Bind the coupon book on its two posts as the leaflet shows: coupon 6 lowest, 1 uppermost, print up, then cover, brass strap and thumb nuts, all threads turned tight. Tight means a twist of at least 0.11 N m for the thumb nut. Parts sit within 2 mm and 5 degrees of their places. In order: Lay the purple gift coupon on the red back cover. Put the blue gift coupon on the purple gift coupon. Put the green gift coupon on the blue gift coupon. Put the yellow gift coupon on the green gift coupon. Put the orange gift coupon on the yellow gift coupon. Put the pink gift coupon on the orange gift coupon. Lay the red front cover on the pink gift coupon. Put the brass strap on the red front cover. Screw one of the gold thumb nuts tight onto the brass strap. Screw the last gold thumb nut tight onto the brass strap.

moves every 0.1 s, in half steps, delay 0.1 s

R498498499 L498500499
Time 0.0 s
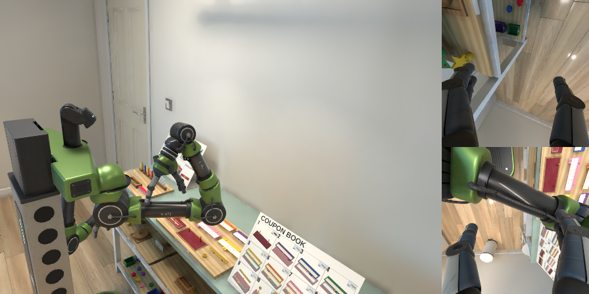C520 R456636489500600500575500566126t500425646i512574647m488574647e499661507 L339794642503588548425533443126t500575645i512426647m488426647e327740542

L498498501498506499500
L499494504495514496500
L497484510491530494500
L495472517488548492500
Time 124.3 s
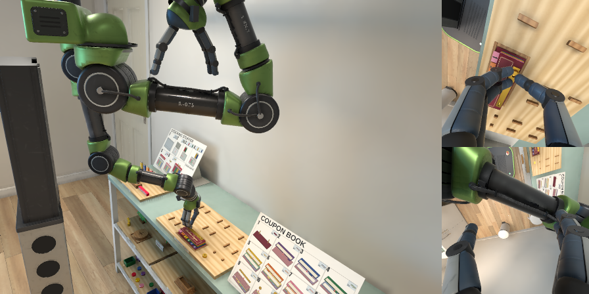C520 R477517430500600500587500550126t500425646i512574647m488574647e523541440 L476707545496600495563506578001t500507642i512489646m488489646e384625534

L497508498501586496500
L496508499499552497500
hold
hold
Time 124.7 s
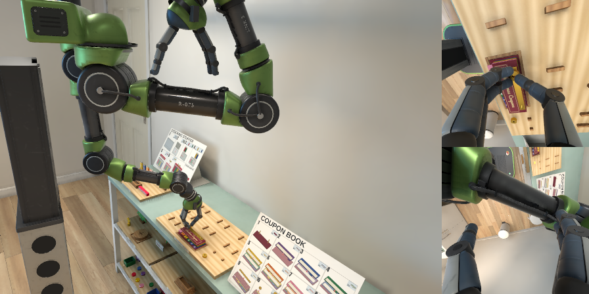C520 R477517430500600500587500550126t500425646i512574647m488574647e523541440 L476707544495600498594505534001t500507642i512489646m488489646e379625534

L494508501500502500500
hold
Lm500514494
L494504501t500493496i500508496m500510495
L494500501t500504501i500499499m500500499
L494496501t500513503i500492500m500492500
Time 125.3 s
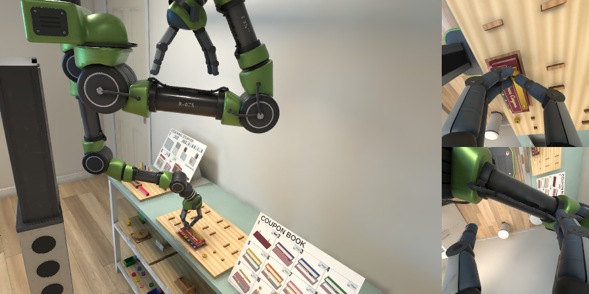C520 R478517430500600500587500550126t500425646i512574647m488574647e523542440 L476707544496600498595505531002t500508642i512489646m488489646e379625534

L494496501500498500500t500515504i500490502m500489501
L496496502500476500500t500515504i500491502
L498496503500448500500t500506501
L498496503500412500500t500501500m500498500
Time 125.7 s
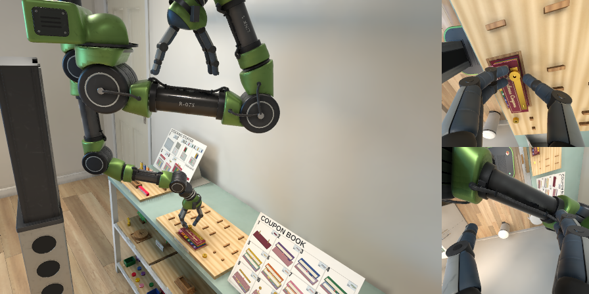C520 R478517431500600500587500550126t500425646i512574647m488574647e523541440 L476707545495600498594505534024t500521646i512481647m488480647e379626534

L498498503500386500500
L497498505502368501500
L495498504503362499500
L496498502503360499500
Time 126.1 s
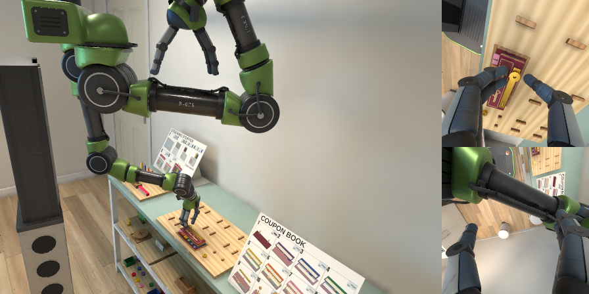C520 R478517430500600500587500550126t500425646i512574647m488574647e523541440 L475706545497600494551506586027t500523646i512479647m488479647e383625534

L494500501502358501500
L493500500502358501500
L491500499501358503500
L492498497501360503500
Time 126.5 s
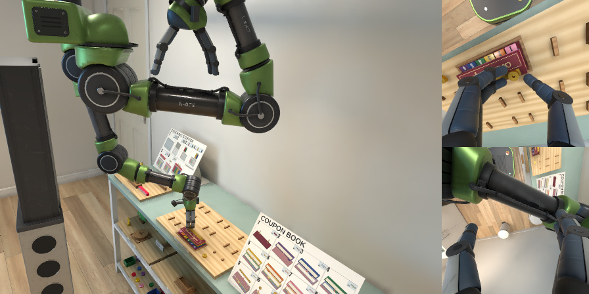C520 R478517430500600500587500550126t500425646i512574647m488574647e523541440 L475707545502600495482506598027t500523646i512479647m488479647e394623533

L492498497499360502500
L493500496499360502500
L493500496499358502500
L495500497498358503500
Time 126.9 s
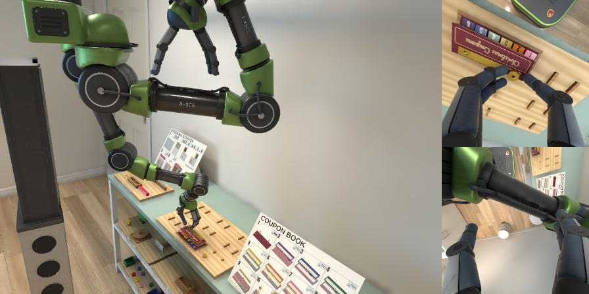C520 R478517430500600500587500550126t500425646i512574647m488574647e523541440 L474707544506600498411506545027t500523646i512479647m488479647e404621534

L496498495496360502500
L496500495497360501500
L498498496497360501500
L499500497497358501500
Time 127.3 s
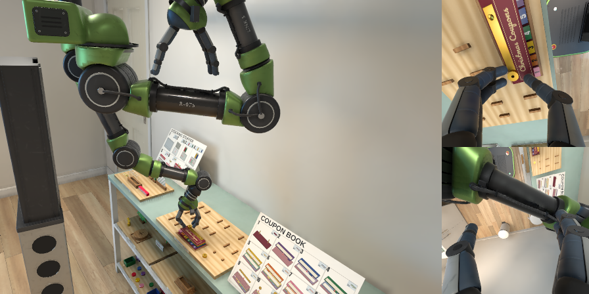C520 R478517431500600500587500550126t500425646i512574647m488574647e523541440 L474707544505600502406506465027t500523646i512479647m488479647e407619538

L499500497497358501500
L501500498498360499500
L501498498498360499500
L501498498498360499500
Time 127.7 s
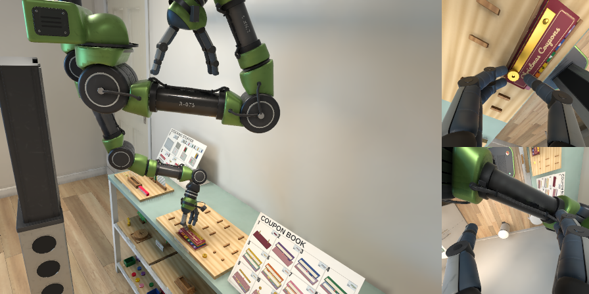C520 R478517431500600500587500550126t500425646i512574647m488574647e523541440 L475707543502600505462506408027t500523646i512479647m488479647e402621539

L501500498498358499500
L502500501498358499500
L503500502498358499500
L502500504501360498500
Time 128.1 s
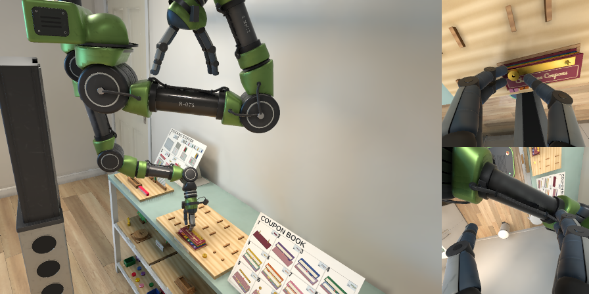C520 R478517430500600500587500550126t500425646i512574647m488574647e523541440 L475707543497600505542506409027t500523646i512479647m488479647e391624538

L502500504501362498500
L499500504502374497500
L499500504502392494500
L499498504502426494500
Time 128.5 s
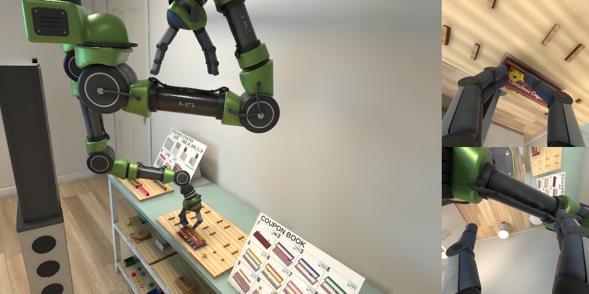C520 R478517430500600500587500550126t500425646i512574647m488574647e523541440 L475708544493600501593507465027t500523646i512479647m488479647e382625535

L499498502501460496500
L500498500501484498500
hold
hold
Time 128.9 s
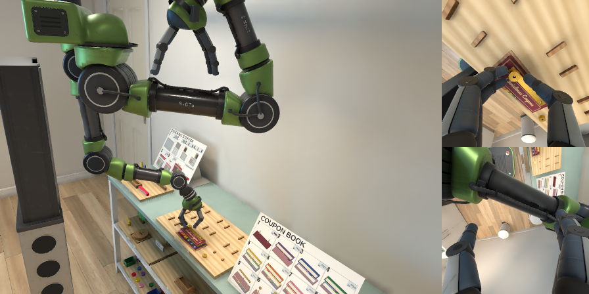C520 R478517430500600500587500550126t500425646i512574647m488574647e523541440 L476708544495600500599505489027t500523646i512479647m488479647e379625534

hold
Lt500494500i500506500m500505500
L496500502
Lt500494500i500506500m500505500
Lt500494500i500506500m500505500
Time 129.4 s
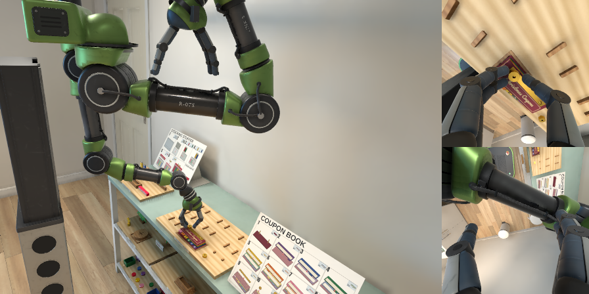C520 R478517430500600500587500550126t500425646i512574647m488574647e523541440 L476708544495600501599505489019t500518646i512482647m488482647e379625534

Lt500494500i500506500m500505500
Lt500500499m500505500
Lt500495498i500504498m500503499
Lt500486494i500511495m500510496
Lt500477489i500516492m500515493
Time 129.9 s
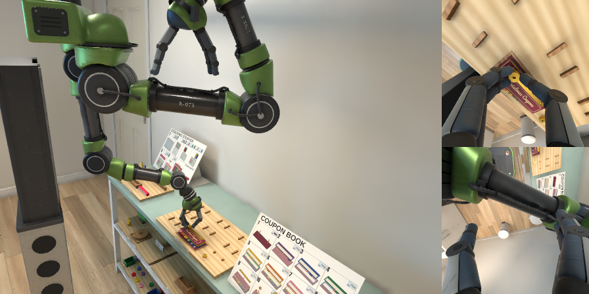C520 R478517430500600500587500550126t500425646i512574647m488574647e523541440 L476708544495600501599505489011t500515646i512487647m488486647e379625534

Li500516493m500515493
Li500516493m500515493
Lt500488494i500513494m500513494
L496504499500510500500t500487494
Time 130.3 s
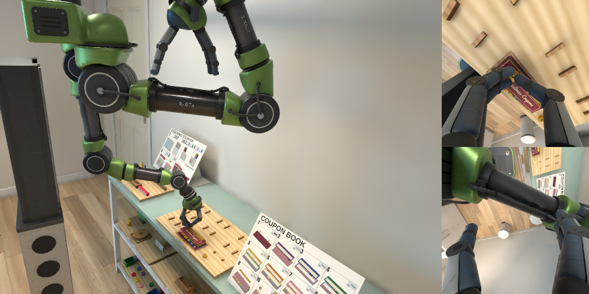C520 R478517430500600500587500550126t500425646i512574647m488574647e523541440 L476707544495600501599505489001t500507642i512490646m488488646e379625534

L497504498500534500500
L498506496499564502500
L496506495499594502500t500488494
L496506495499616502500
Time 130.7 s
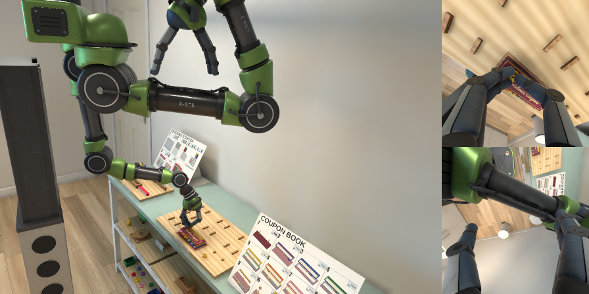C520 R477517430500600500587500550126t500425646i512574647m488574647e523541440 L476707544495600502596505474001t500507642i512490646m488488646e380625535

L493506496500632500500
L491506496500640500500
L491506496498644499500
L489506498497646501500
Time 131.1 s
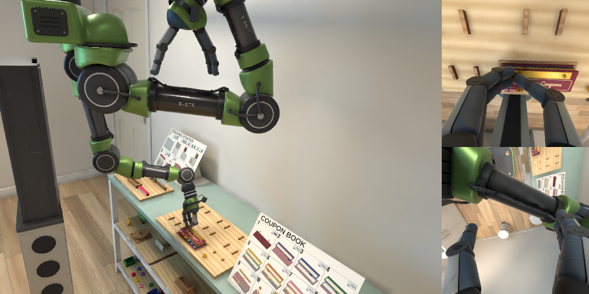C520 R478517430500600500587500550126t500425646i512574647m488574647e523541440 L476707543498600506547506412001t500507642i512490646m488488646e387625537

L488506500499646502500
L488506500499646502500
L489506502501644503500t500486494i500514494m500514494
L489506502499644504500
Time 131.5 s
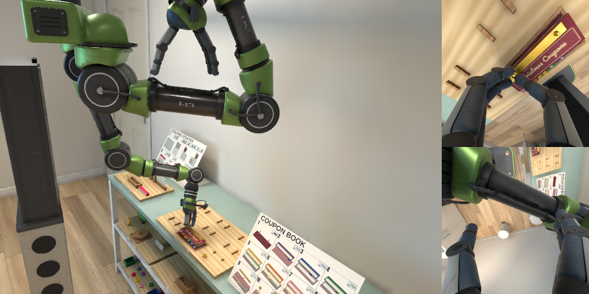C520 R478517430500600500587500550126t500425646i512574647m488574647e523541440 L475707543503600505466506406001t500507642i512490646m488488646e398622539

L490506505501644503500
L491506506501644503500
L493506507501644503500
L493506507501644503500t500487494
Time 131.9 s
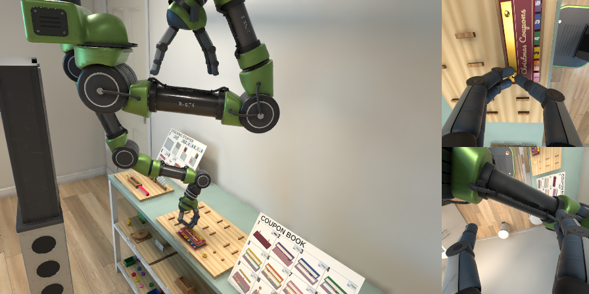C520 R477517430500600500587500550126t500425646i512574647m488574647e523541440 L474707544506600502408506462001t500507642i512490646m488488646e407620539

L495506508502644501500
L496506507502646501500t500488494i500513494m500513494
L497506508502646501500
L498506506502646501500
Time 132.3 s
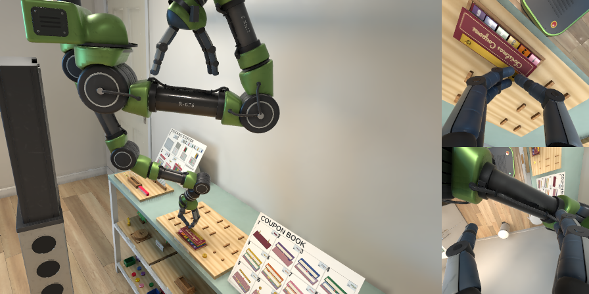C520 R477517430500600500587500550126t500425646i512574647m488574647e523541440 L474707544505600497410506543001t500507642i512490646m488488646e407620535

L498506506503646499500
L501506506503646499500
L502506504503646499500
L502506504503646499500
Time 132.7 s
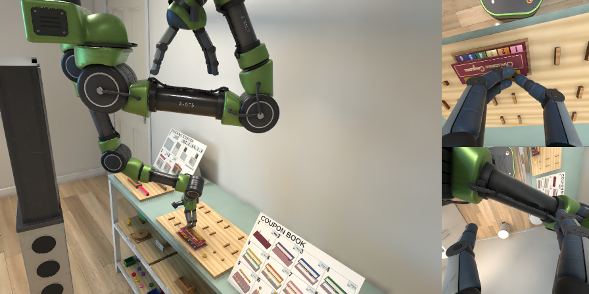C520 R477517430500600500587500550126t500425646i512574647m488574647e523541440 L475707545502600494461506592001t500507642i512490646m488488646e398622533

L503506502501646498500
L503506499501644498500
L503506499501640498500
L501506498501634498500
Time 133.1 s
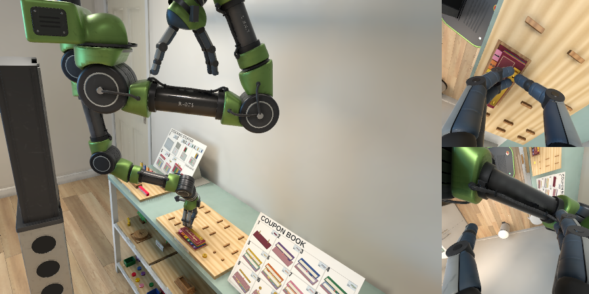C520 R477517430500600500587500550126t500425646i512574647m488574647e523541440 L475707545497600495542506591001t500507642i512490646m488487646e387625533

L498508496501618496500
L494508498501594496500t500488494i500517493m500513494
L493508500500560496500
hold
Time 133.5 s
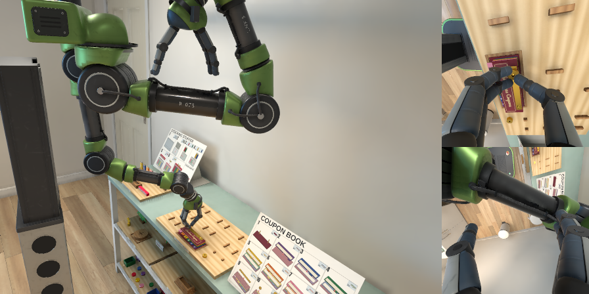C520 R478517430500600500587500550126t500425646i512574647m488574647e523541440 L476707544495600498590506543001t500506642i512486647m488490646e380625534

hold
hold
hold
hold
L492502505501502503500t500491496i500515494m500508496
